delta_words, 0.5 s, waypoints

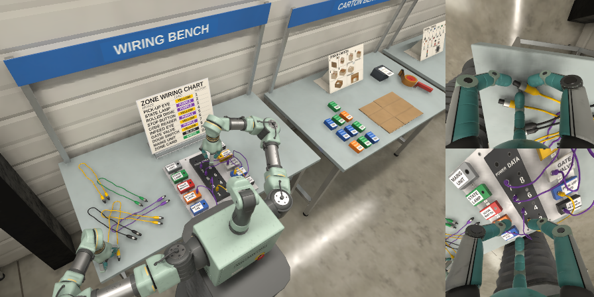R 39 1099 833, 0 100 0, 89 0 -46, 33, tips 0 -25 146, 21 12 146, -21 12 146. L -404 1324 408, 0 100 0, -94 0 33, 30, tips 0 23 132, 20 -11 133, -20 -12 133. Base. Camera 1332, 7 77 63, 100 -9 0

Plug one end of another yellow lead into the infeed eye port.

R right 0 tipaway 0t500500500i500500500m500500500 L right 1 down 5 close 1t500498500i498501500m502501500 B500500500
